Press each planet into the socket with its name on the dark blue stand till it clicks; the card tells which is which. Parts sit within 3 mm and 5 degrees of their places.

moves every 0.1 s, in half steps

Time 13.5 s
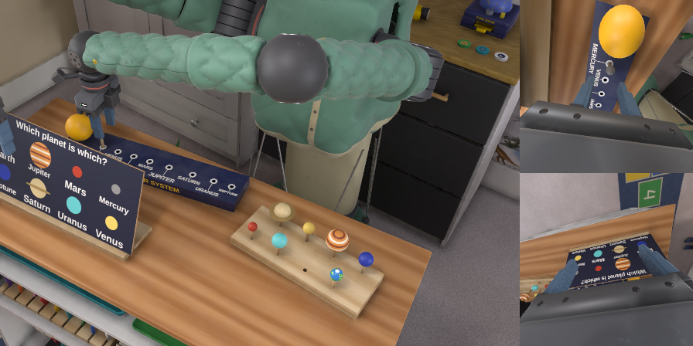C545 R386674442500600500412500547110e377637564 L421721508500600501534499594042e528630444

L594464452e563478466
L597476449e566486464
L598484446e569492461
L595488446e571494465
L593492447e573498466
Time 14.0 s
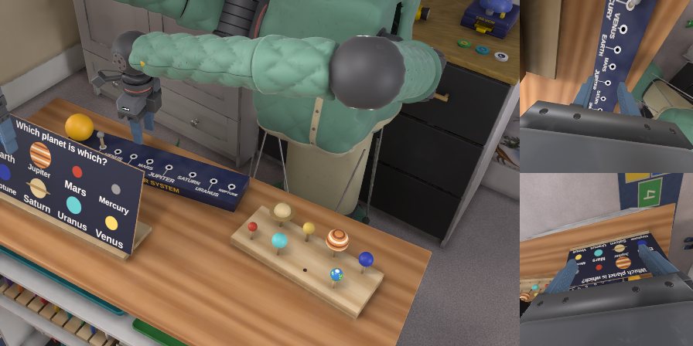C545 R387673442500600500412500547110e377637564 L445714496500600500534500594042e554623432

L596494448e578500467
L596492448e582498472
L602492446e589500474
L602492448e588502477
L603494447e591504480
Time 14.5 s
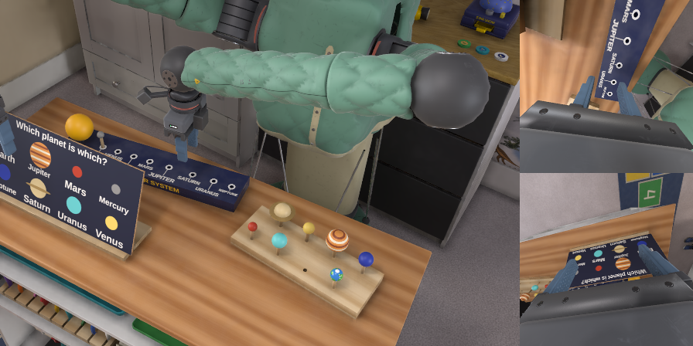C545 R386674442500600500412500547110e377637564 L474712480500600501534499594042e584623422

L599496448e588508482
L598498446e593512486
L596500448e594516490
L598502446e599518494
L601500447e600520498
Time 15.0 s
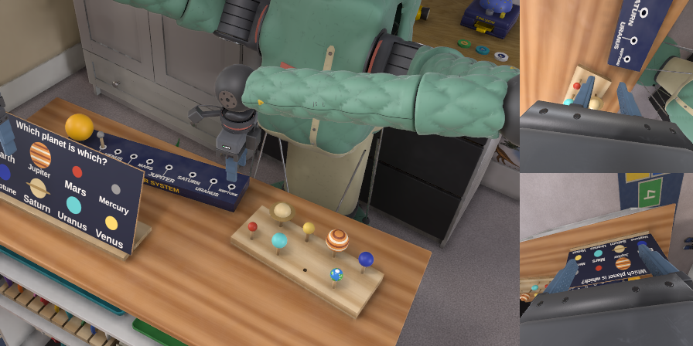C545 R386674442500600500412500547110e377638564 L501712465500600501534499594042e617628418

L599502448e599522504
L599506448e602528507
L599510448500502500500e600534511
L595514449e595536515
L588524454e585538515
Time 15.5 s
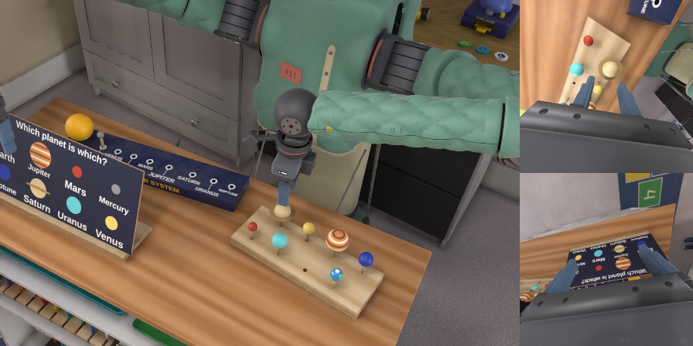C545 R387673442500600500412500547110e377638564 L525713452500600501535499594042e650639421

L571528465499500498500e560534512
L547528476e532522505
L521522488
L508512497
hold
